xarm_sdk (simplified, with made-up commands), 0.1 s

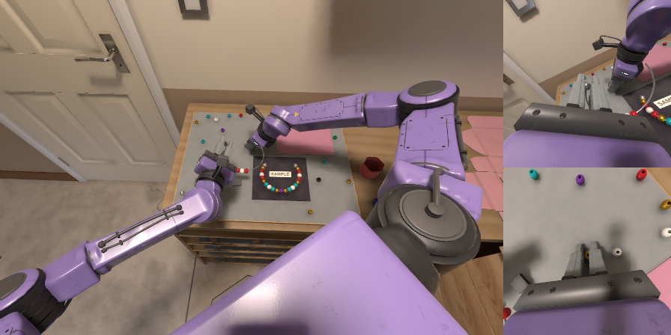R 549 -312 829, 45 21 -87, 43 -90 0, 14. L 494 -193 972, 72 -68 -14, -63 -56 -54, 13. Base. Head -32 58. Camera 108 -37 1504, 44 -28 -85, -54 -84 0
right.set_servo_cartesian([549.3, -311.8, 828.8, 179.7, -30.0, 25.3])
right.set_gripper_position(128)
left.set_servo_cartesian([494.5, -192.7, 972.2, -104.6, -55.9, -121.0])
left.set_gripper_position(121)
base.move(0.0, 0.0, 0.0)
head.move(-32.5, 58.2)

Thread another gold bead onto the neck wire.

right.set_servo_cartesian([545.3, -310.2, 858.9, 179.8, -28.2, 24.6])
right.set_gripper_position(3)
left.set_servo_cartesian([494.5, -192.7, 972.4, -104.6, -56.0, -121.0])
left.set_gripper_position(1)
